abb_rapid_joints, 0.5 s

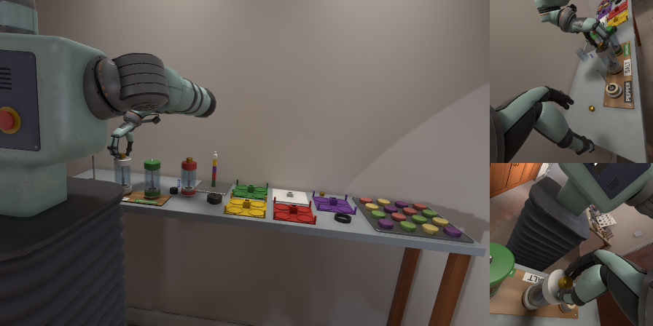R joints 80 31 -74 85 150 -100 -57, 379 1 1006, 0 0 -100, -90 44 0, 26, tips 13 20 105, 20 59 105, 5 59 105. L joints 82 101 -91 137 87 -38 30, 369 258 1047, 0 0 -100, -76 64 0, 68, tips 13 1 104, 20 -80 106, 5 -80 105. Torso joints 318. Base. Camera -522 -515 1244, 97 9 -24, 11 -99 8
T_ROB_R: MoveAbsJ [80.5,30.7,-73.6,84.8,150.3,-100.0,-57.2], vmax, fine, tool0;
T_ROB_R: g_MoveTo 26.4;
T_ROB_R: Set_thumb [12.5,20.1,104.5];
T_ROB_R: Set_index [19.7,58.8,105.5];
T_ROB_R: Set_middle [4.8,59.3,105.2];
T_ROB_L: MoveAbsJ [81.6,101.0,-90.7,136.7,87.5,-38.3,30.4], vmax, fine, tool0;
T_ROB_L: g_MoveTo 68.2;
T_ROB_L: Set_thumb [12.9,1.0,104.4];
T_ROB_L: Set_index [19.6,-80.0,105.6];
T_ROB_L: Set_middle [5.2,-79.6,105.0];
Set_torso [317.9];
Set_base [0.0,0.0,0.0];

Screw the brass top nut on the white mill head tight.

T_ROB_R: MoveAbsJ [80.5,30.8,-73.7,84.9,150.2,-99.9,-57.0], vmax, fine, tool0;
T_ROB_R: g_MoveTo 12.7;
T_ROB_R: Set_thumb [12.5,25.1,104.5];
T_ROB_R: Set_index [19.7,52.8,105.5];
T_ROB_R: Set_middle [5.7,51.3,105.3];
T_ROB_L: MoveAbsJ [81.6,100.9,-90.7,136.7,87.5,-38.3,30.3], vmax, fine, tool0;
T_ROB_L: Set_thumb [12.7,1.0,104.3];
T_ROB_L: Set_index [19.6,-79.9,105.6];
T_ROB_L: Set_middle [5.2,-79.8,105.0];
Set_base [0.0,-0.1,0.0];
